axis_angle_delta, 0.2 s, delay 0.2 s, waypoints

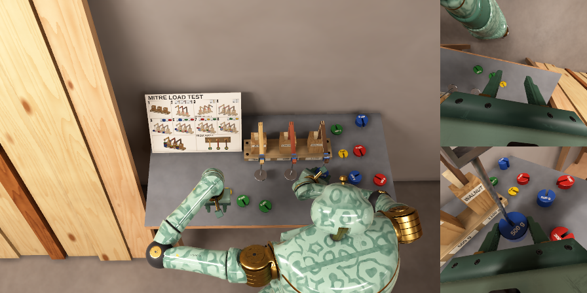R 447 -184 99, 47 -63 -62, -80 -60 1, 55. L 333 301 310, -7 1 -100, 27 96 -1, 48. Base. Camera -320 385 1961, 48 -9 -87, -26 -96 -5

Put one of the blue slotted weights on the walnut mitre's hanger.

right position: 1.3 -0.3 -0.4; rotation: -0.56 -0.83 0.07 0.1; gripper: 4.6
left position: 0.0 -0.1 0.0; rotation: -0.61 -0.79 0.06 0.4
base: 0.0 0.0 0.0
